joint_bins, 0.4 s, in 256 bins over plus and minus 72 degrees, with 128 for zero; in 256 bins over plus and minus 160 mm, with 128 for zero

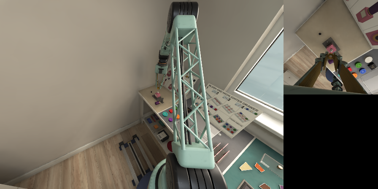R joints 33 51 83 3 56 -169, 744 -448 165, -12 13 -98, -72 -70 0, 25. Torso joints 147. Camera 54 167 824, 66 -38 -65, -50 -87 0

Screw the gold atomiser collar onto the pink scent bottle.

129 129 127 129 128 128 0 128
